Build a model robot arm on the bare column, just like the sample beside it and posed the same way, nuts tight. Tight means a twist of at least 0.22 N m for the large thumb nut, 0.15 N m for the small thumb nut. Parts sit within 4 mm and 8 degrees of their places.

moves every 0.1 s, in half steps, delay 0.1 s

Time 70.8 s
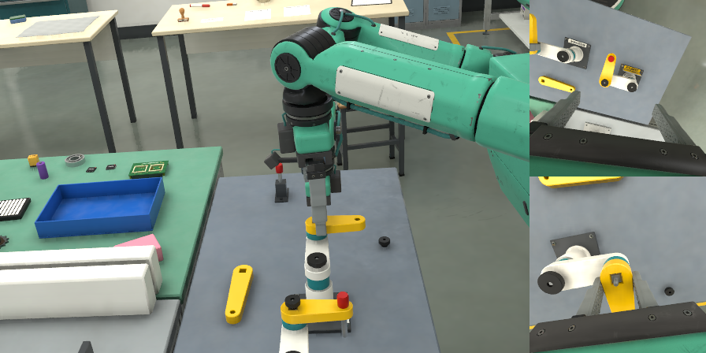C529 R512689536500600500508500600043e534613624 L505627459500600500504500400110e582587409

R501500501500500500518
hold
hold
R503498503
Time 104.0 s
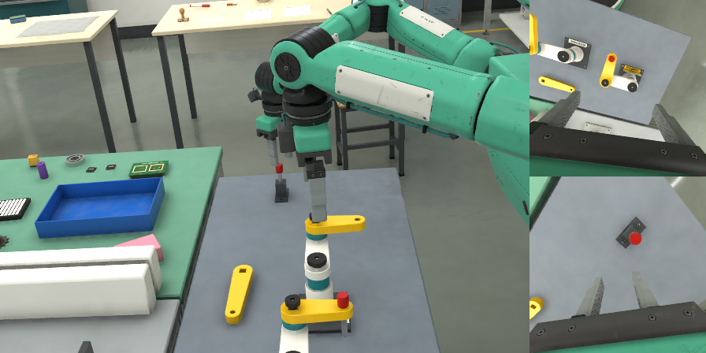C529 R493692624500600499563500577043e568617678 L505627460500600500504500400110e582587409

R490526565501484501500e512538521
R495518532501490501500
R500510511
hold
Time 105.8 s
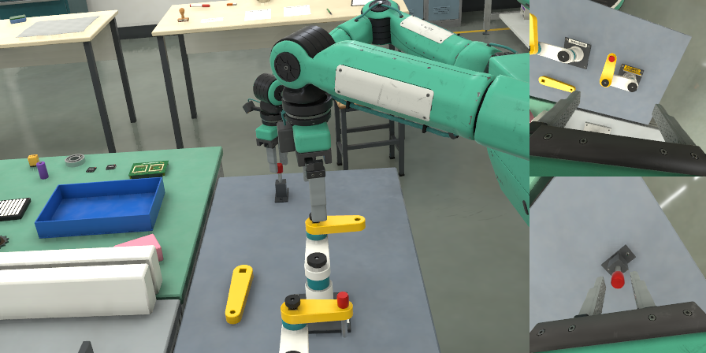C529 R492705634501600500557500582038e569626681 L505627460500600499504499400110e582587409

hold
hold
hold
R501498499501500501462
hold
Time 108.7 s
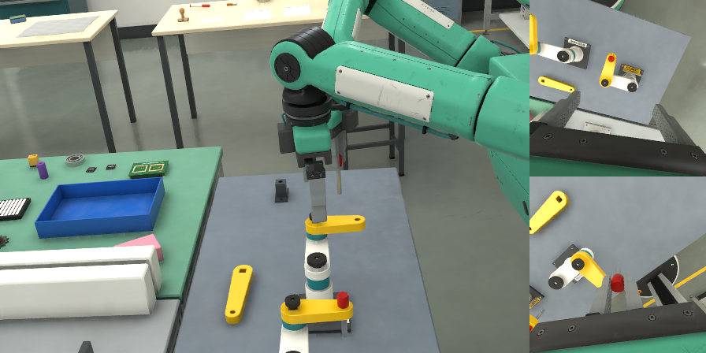C529 R525661547501600501556499583018e549589633 L505627459500600500504500400110e582587409

R528510434
R516520465
R506520489
R501512501
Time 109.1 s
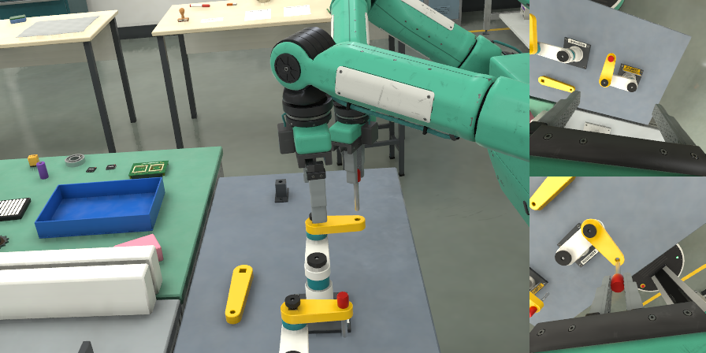C529 R530664534501600500556499583018e546589624 L505628459500600500504500400110e582587409

R501504504500500500500
hold
hold
hold
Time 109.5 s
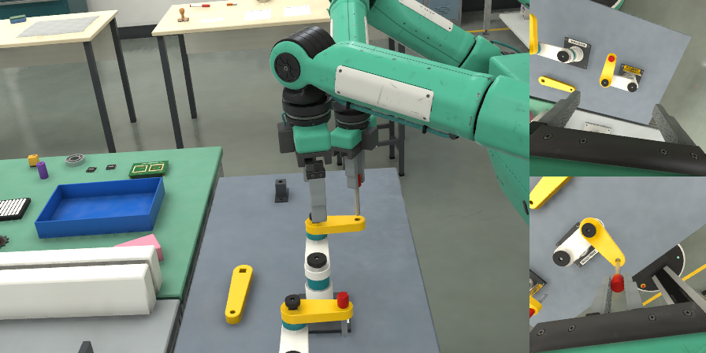C529 R530665534501600500556499583018e545589624 L505627459500600500504500400110e582587409

hold
R501498504
R503498506
hold
hold
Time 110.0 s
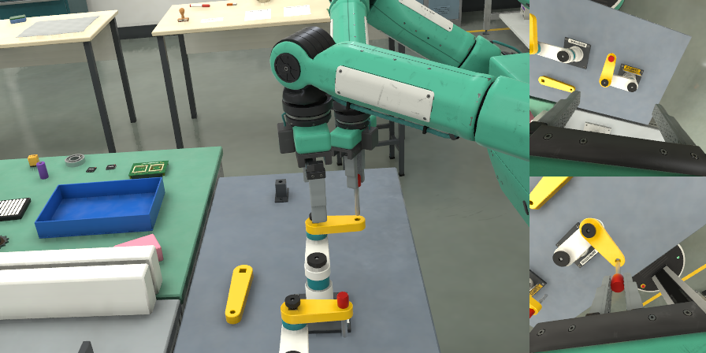C529 R530665534501600500556499583018e546589624 L505627459500600500504500400110e582587409

hold
R501504501
R500510503500500503500
R500512503
R503510503
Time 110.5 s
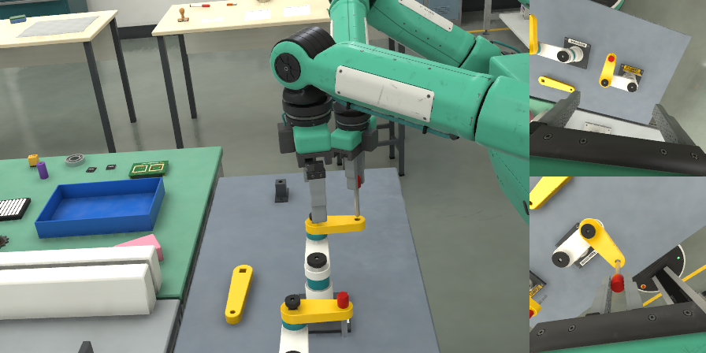C529 R530666535500600500556500583018e545590624 L505628459500600500504500400110e582587409

R504510501
R501510501
R501506501
hold
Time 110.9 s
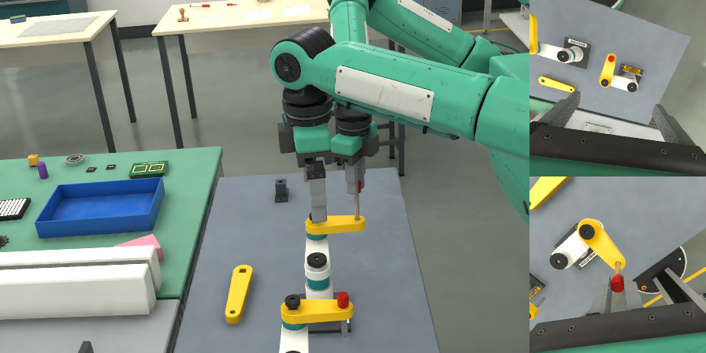C529 R530669534500600500556500583018e544591623 L505627459500600500504500400110e582587409

hold
hold
R503524503
R500550503
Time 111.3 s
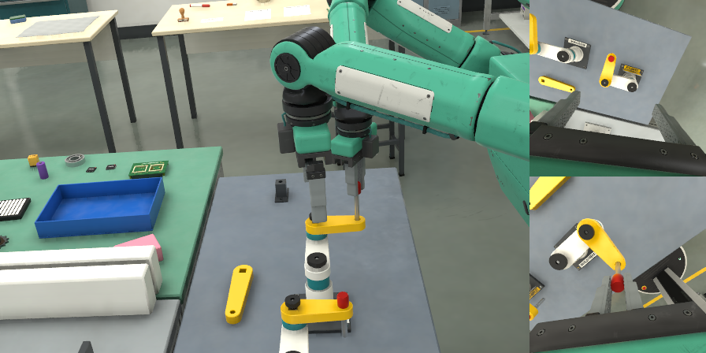C529 R530671534500600500556500583018e544591623 L505627459500600500504500400110e582587409

R500560503
R500556503
R500542503
R500528503
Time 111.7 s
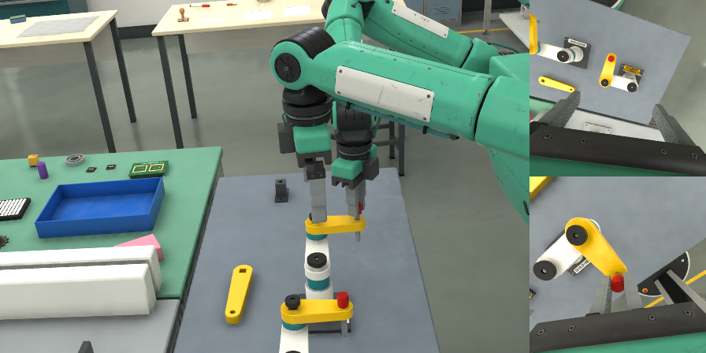C529 R530683534500600500556500583018e540597622 L505628459500600500504500400110e582587409

hold
R500502503
hold
hold
R500500503500502500539
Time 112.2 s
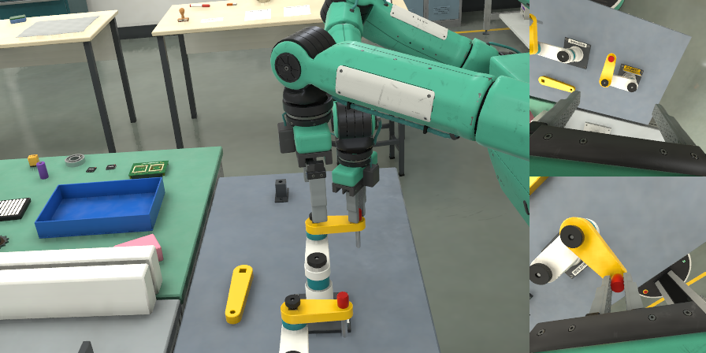C529 R530685534500600500556500583018e540597621 L505627459500600500504500400110e582587409

hold
hold
hold
R504488501
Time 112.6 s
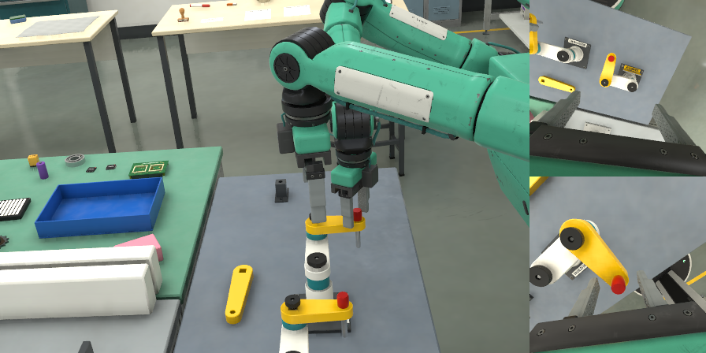C529 R530685535500600500557500582057e540597621 L505628459500600500504500400110e582587409

R504476501
R503454503
R501428501e521470507
R503412503
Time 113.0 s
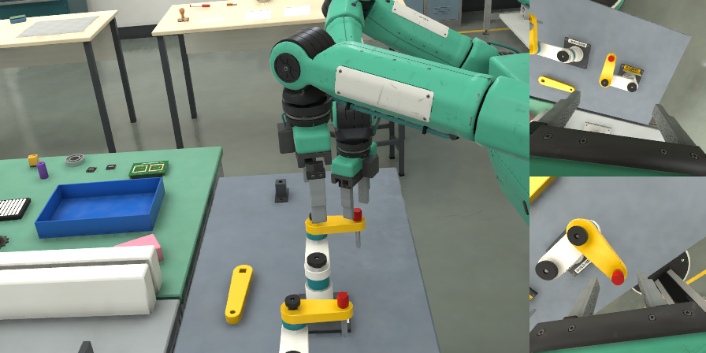C529 R530673535500600500557500582057e543593623 L505628459500600500504500400110e582587409

R504406501
R504422501500498500500
R503446503
R500470503
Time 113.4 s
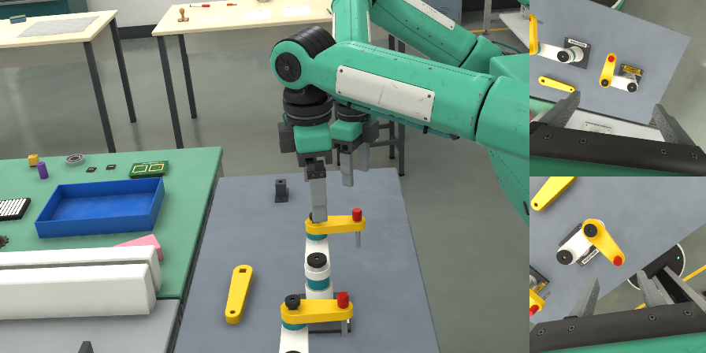C529 R530659535500600500556500583057e547587625 L505627459500600500504500400110e582587409

R501486501
hold
hold
hold
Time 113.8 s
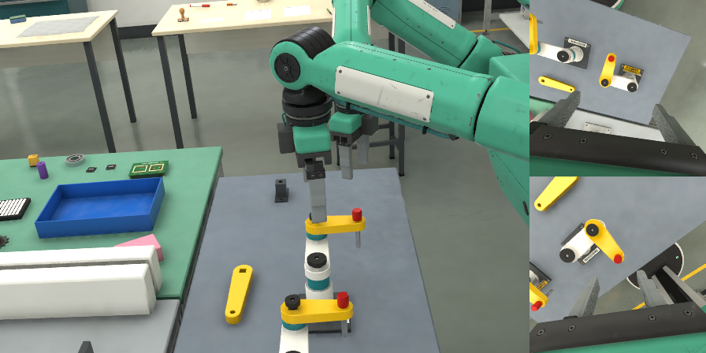C529 R530657534500600500556500583057e548586625 L505628459500600500504500400110e582587409

hold
hold
hold
hold
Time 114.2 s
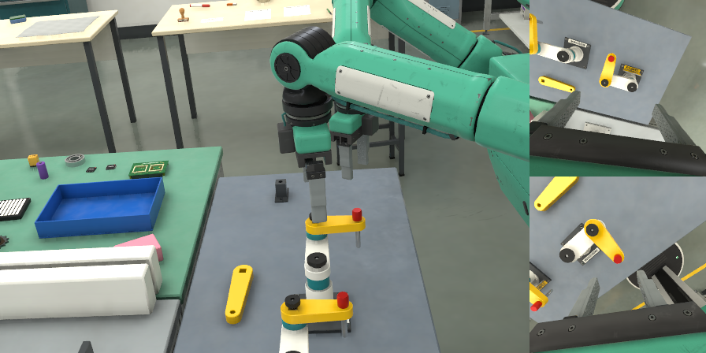C529 R530657535500600500556500583057e548587624 L505628459500600500504500400110e582587409

hold
hold
hold
hold
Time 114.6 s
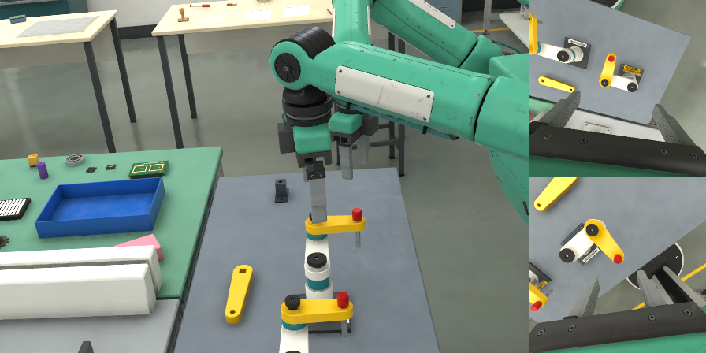C529 R530657535500600500556500583057e548587624 L505628459500600500504500400110e582587409

done
